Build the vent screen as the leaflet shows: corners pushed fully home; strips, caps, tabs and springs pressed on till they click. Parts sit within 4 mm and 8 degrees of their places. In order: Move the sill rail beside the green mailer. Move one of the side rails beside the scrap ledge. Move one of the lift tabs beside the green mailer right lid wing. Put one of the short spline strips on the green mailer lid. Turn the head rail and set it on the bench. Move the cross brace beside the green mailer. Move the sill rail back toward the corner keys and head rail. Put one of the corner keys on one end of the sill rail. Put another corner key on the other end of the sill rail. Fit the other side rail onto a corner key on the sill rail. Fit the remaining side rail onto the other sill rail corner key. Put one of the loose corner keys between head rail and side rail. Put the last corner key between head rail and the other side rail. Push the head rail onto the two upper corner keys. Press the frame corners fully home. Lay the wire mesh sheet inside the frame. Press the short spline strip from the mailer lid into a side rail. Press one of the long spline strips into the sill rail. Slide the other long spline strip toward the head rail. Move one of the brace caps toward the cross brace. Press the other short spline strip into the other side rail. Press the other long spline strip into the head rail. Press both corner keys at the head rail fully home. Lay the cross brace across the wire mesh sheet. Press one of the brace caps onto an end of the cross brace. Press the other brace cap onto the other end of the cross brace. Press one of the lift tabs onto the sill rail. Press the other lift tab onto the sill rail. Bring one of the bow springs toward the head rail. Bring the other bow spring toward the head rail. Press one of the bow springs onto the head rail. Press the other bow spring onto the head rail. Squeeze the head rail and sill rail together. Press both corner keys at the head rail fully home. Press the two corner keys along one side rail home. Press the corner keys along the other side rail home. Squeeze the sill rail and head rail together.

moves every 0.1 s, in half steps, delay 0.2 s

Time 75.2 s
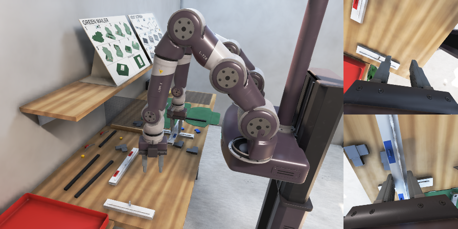C525 R514652510500600500403500525031e527526506 L489634415499600501600501504045e512511410

R515498375e501500394 Le499500502
R513498375e518502391 L502498501500500500500e499500502
R511496374e524502393 L503498500
R511496374e526502395
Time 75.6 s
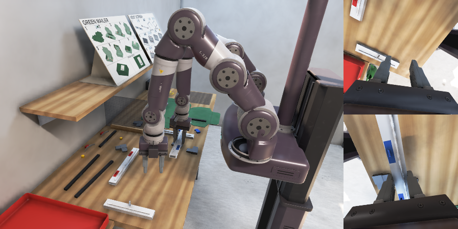C525 R518653482500600500403500526031e526526485 L489634415499600500600501504045e512511410

R510494376e529502400
R511496374500500500500e535502402
R510502378e535510409
R512526402e517530423
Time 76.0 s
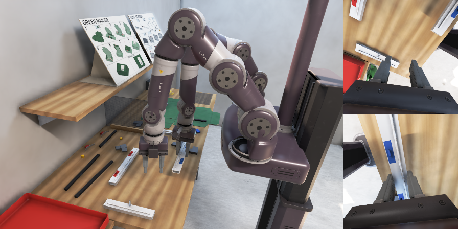C525 R520653460500600500403500526031e531526464 L489634415499600500600500504045e511511410

R510548433e502550444 Le499500502
R506556465e489554464
R503550490e487548483 Le497500500
R503530500
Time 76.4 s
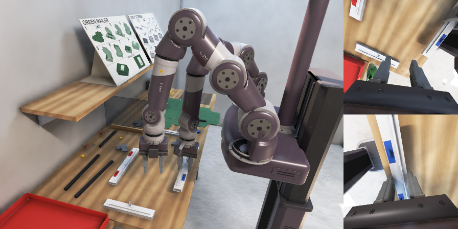C525 R521661445500600501403500525031e532535452 L489634415499600500600501504045e511511410

hold
R503500500
hold
hold
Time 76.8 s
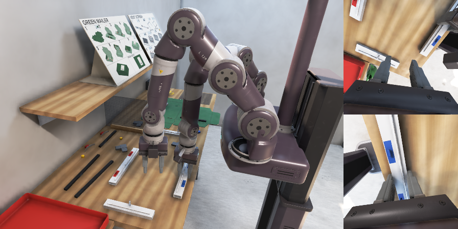C525 R521665445500600500403500526031e531538451 L489634415499600500600501504045e511511410

hold
R500498503 L502498504
R502498504 L502498504
R502498504 L502498504
hold
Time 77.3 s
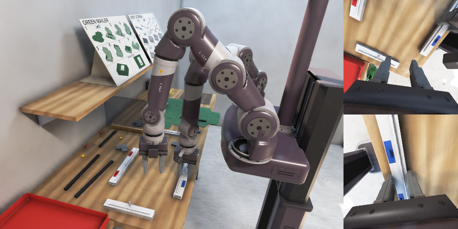C525 R521665445500600500403500526031e531538451 L489634415499600501600501504045e511511410

hold
hold
R502502501
R502508501
R504510501
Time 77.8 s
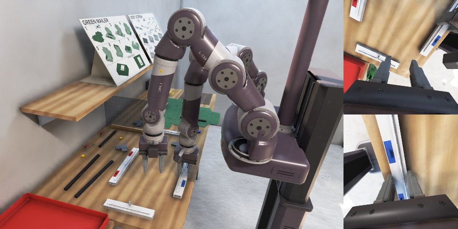C525 R521665445500600500403500526031e531539451 L489634416499600501600501504045e511511410

R504510501
R503510502
R503508502
hold
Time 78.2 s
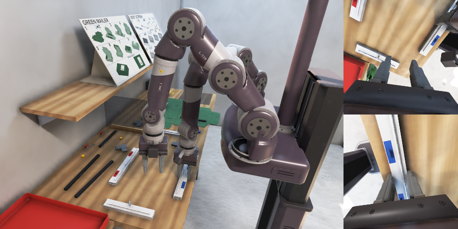C525 R521667445500600501403500525031e531541451 L489634416499600501600501504045e511511410

hold
R502504501500500500514
R502500501
R500486500
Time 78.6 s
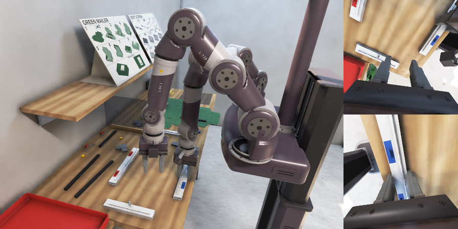C525 R521667445500600500403500525032e531541451 L489634416499600500600501504045e511512410

R502470501
R503466500
R504472501
R502484501
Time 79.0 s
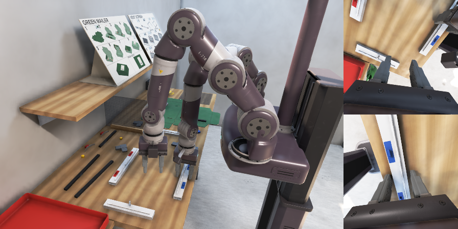C525 R521664445500600500403500525045e532537452 L488634416499600501600500504045e511511410

hold
R502498501
hold
hold
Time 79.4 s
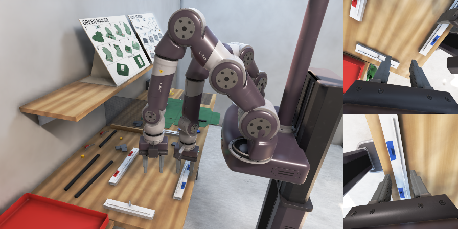C525 R521661445500600501403500525045e533535452 L489634416499600501600501504045e511511410

hold
R501472506 L502498501500500500528
R500448517
R501444553500498500500
R501454590
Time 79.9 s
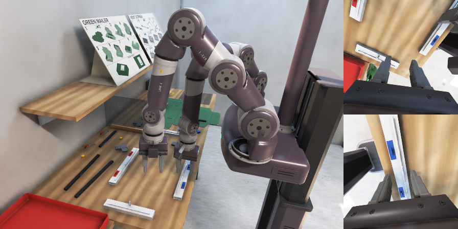C525 R521658446500600500403500525045e534530454 L488634415500600501600500504071e511511410

R500464612500496500500 L503498502
R500472617
R499474619503496500500
R502474618503496500500 L505500504
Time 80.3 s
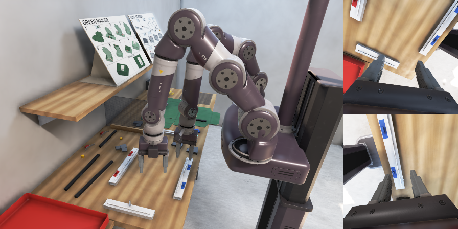C525 R521649463500600500403500523045e533522470 L489634416500600501600500504073e511511410

R500472617501496498500 L518504523500502500500
R499472619500496500500 L532510548500506500500
R498472620500496500500 L545516573500510500500
R501474620503496500500 L555520590500510500500
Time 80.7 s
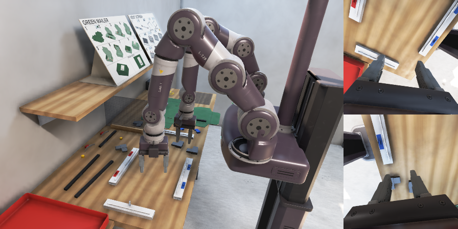C525 R521644487500600500402500521045e534517490 L490635419500600501600500503073e512512414

R501474620503496500500 L562522598500512500500
R500472617503496500500 L562522598500512500500
R502474606503496500500 L560524597500512500500
R501478593 L560524597503512500500
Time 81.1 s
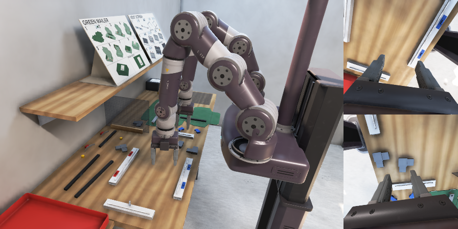C525 R520639511500600500402500518045e540514507 L501640437500600500600500495073e517515431

R501484573503498500500 L561524595503512500500
R501486553 L560522597501512498500
R501492528 L559522598500512500500
L559522598502512501500
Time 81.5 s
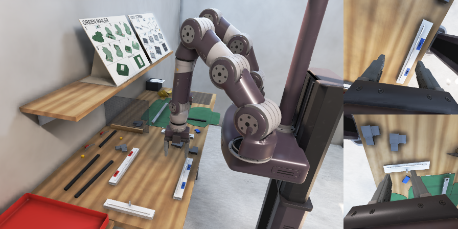C525 R520635529500600500401500516045e544513515 L513645457500600500599500487073e526521447

R500498500500498500500 L560522597503510500500
L560524594501510498500
L555524588501510498500
L545524573503510500500
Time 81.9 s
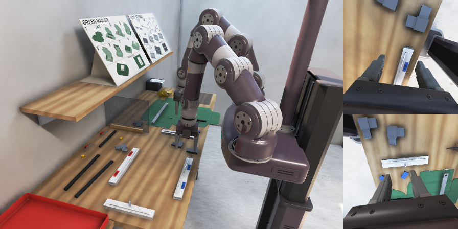C525 R520634531500600500401500516045e544513516 L527650480499600499598500478073e537528459

L532528548
L518530526503504500500
L507522510501502498500
hold
